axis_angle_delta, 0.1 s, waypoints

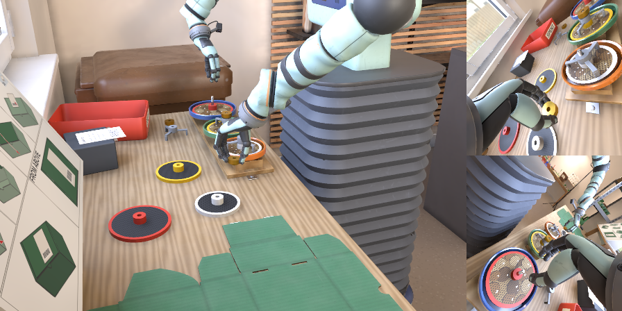R 340 -219 149, 1 0 -100, -8 100 0, 35, tips 13 15 105, 20 63 106, 6 64 105. L 398 200 74, 0 0 -100, -74 68 0, 22, tips 12 -21 104, 19 -56 105, 6 -55 105. Base. Camera 671 1127 529, -25 -87 -42, -96 29 -2

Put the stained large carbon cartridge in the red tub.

right position: 0.0 0.0 -2.0; gripper: 3.5; thumb: 0.0 0.0 0.0; index: 0.0 0.0 0.0; middle: 0.0 0.0 0.0
left position: 0.0 0.0 -2.0; gripper: 0.7; thumb: 0.2 -2.2 -0.7; index: -0.1 1.2 -0.4; middle: -0.1 1.0 -0.4
base: 0.0 0.0 0.0
